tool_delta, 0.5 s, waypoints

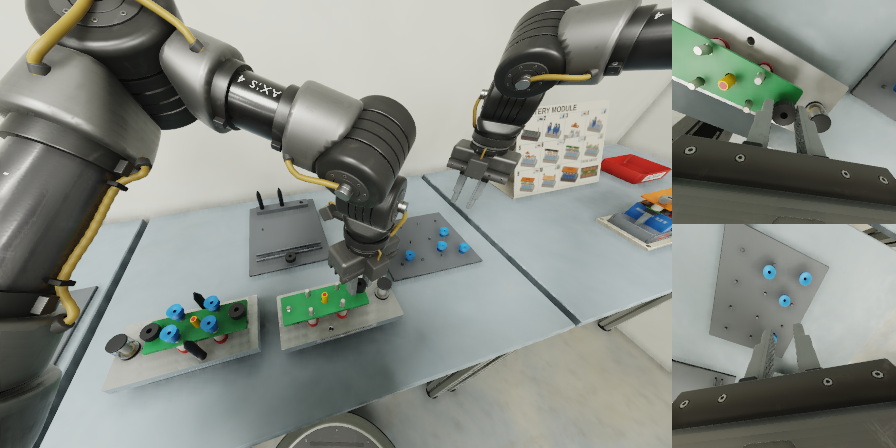R 290 308 411, 0 100 0, 77 0 -64, 24. L 45 381 238, 0 100 0, 86 0 51, 26. Base. Head 1 43. Camera 1351, 0 68 73, 100 0 0

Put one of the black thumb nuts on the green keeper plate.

R500500500 L500500505500500522474 E499500
